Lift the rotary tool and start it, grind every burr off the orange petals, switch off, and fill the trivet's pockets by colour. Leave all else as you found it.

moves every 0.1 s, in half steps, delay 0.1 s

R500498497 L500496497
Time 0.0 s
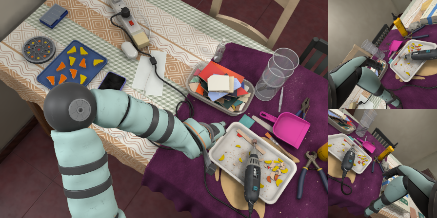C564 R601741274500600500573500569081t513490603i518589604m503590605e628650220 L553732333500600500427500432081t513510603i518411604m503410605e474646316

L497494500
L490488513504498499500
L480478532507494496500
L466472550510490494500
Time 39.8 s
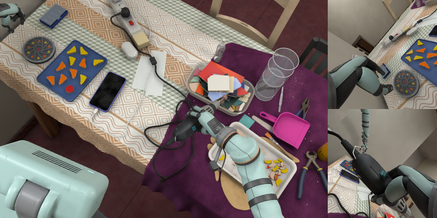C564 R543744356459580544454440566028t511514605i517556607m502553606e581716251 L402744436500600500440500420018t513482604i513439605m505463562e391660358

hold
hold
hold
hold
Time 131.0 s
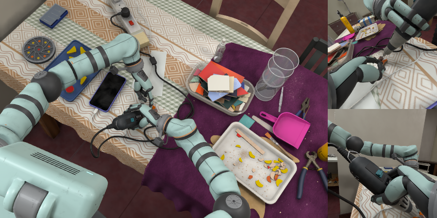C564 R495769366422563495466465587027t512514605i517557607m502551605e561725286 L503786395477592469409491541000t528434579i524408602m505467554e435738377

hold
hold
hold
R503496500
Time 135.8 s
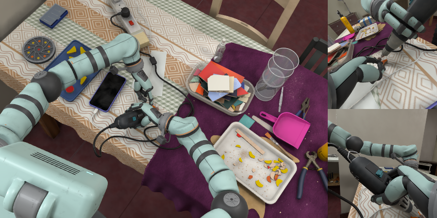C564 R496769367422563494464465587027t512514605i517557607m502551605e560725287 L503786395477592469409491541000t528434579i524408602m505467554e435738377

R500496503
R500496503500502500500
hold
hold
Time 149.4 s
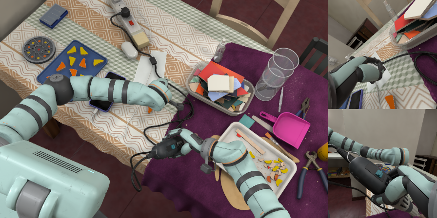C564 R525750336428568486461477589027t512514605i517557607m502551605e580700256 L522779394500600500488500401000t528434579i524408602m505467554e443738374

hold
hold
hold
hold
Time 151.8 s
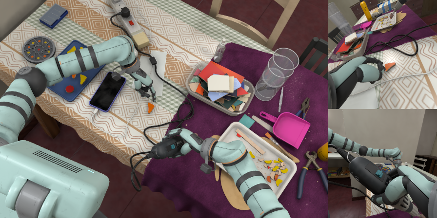C564 R525750336428568486461477589027t512514605i517557607m502551605e580700256 L502782395480593469403485517000t528434579i524408602m505467554e426737380

L490498495494522500500
L495496497497512500500
hold
hold
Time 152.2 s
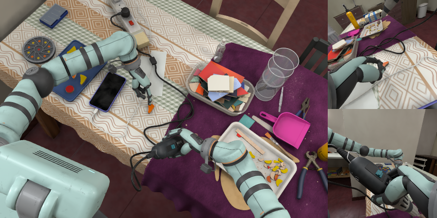C564 R525750336428568486461477589027t512514605i517557607m502551605e580700256 L501782395476592468406486532000t528434579i524408602m505467554e429737379

hold
hold
hold
hold
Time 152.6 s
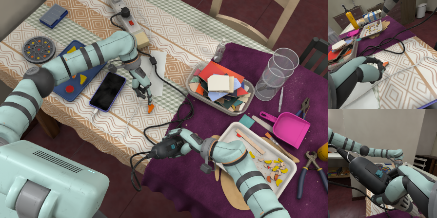C564 R525750336428568486461477589027t512514605i517557607m502551605e580700256 L501782395475592468406486532000t528434579i524408602m505467554e429737379

hold
hold
hold
hold
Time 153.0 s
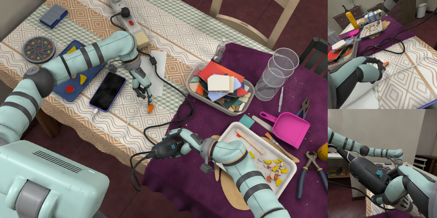C564 R525750336428568486461477589027t512514605i517557607m502551605e580700256 L501782395475592468406486532000t528434579i524408602m505467554e429737379

hold
hold
R487496506501504502500 L499506496
R473500518503508503500 L500514494502498499500
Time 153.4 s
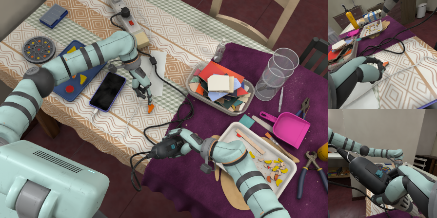C564 R525750337428568486461477589027t512514605i517557607m502551605e580700257 L501782395475592468406486532000t528434579i524408602m505467554e429737379

R456508535504512505500 L499516496
R441512548505516509500 L500516497
R430514554506518510500 L499514498
R429516558506520510500 L497514497501500502500
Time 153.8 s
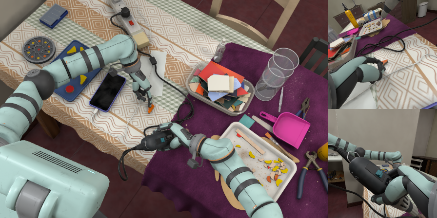C564 R516752344424565494470473591027t512515605i517557607m502551605e578705262 L501786395476592469406486531000t528434579i525407602m505467554e429739378

R429516558506520510500 L497516497
R432518555505520509500 L497516497i497504502
R444520548505516506500
R457522539504510505500
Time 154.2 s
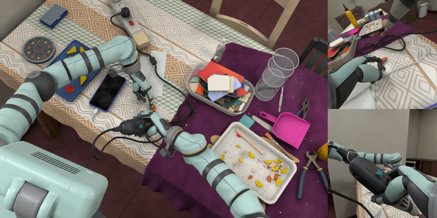C564 R500757357419559507485468593027t512515605i517557607m502551605e573717272 L501787395478592468406488531000t528434579i529401599m505467554e429740378

R468524530 Li494509504
R474524525 Li494510504
R482516516 Li493511504
R489508509 Li492510504
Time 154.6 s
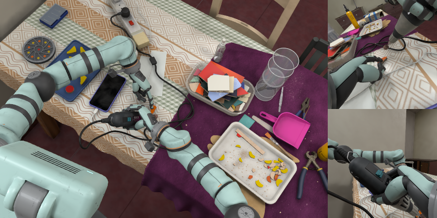C564 R492764365418557511489466594027t512515605i517557607m502551605e566726280 L501787395479592468406489531000t528434579i530401599m505467554e429740378

hold
Li491510504
Li491511505
R500496500 Li490512505
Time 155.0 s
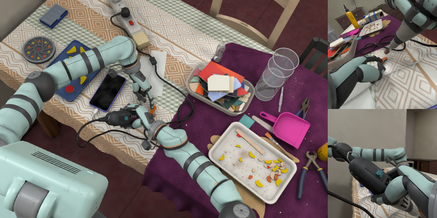C564 R491765366419557511489466593027t512515605i517557607m502551605e565727280 L501787394479592468406489531000t528434579i529401598m505467554e429740378

R500496500 L496510498i490513505
Li490514505
Li489515505
R503494500 Li489516505
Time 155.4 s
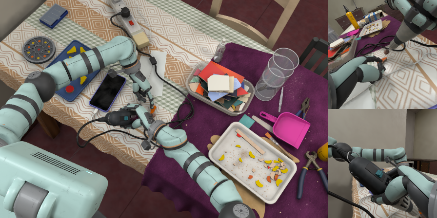C564 R491765366419557511489466593027t512515605i517557607m502551605e565727281 L502787394479592468406489532000t528434579i528402599m505467554e430740378

Li489516506
Li488517506
Li488518506
Li488520506
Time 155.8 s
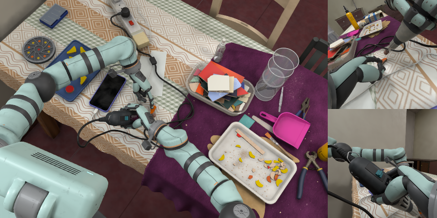C564 R491764366419557511489466593027t512515605i517557607m502551605e565727281 L502787394479592468406490532000t528434579i527403600m505467554e430740378

Li488521506
Li490522505
hold
R504500502499498498500 Li492521504
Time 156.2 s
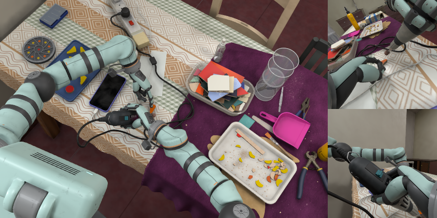C564 R491764366419557511489466593027t512515605i517557607m502551605e565727281 L502786394480592467406491532000t528434579i523406602m505467554e430740378

R505506503499494498500 Li493521504
R504510505500494497500
R501510504500494497500
R498506504
